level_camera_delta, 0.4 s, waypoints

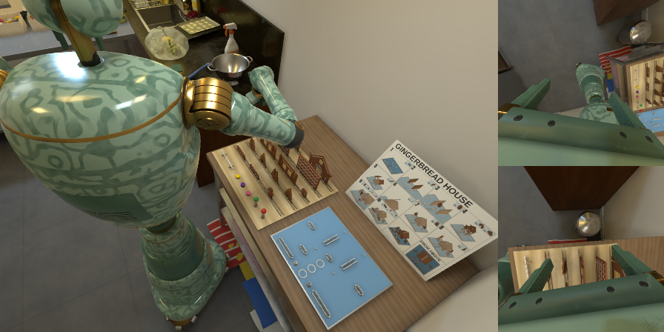R 61 739 952, -3 95 32, 79 -17 59, 110. L -531 422 843, 0 100 0, 100 0 -3, 110. Base. Camera 942, 3 77 64, 100 -3 0

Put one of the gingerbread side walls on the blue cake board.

R556499418462519499500 L500500500 B500500500
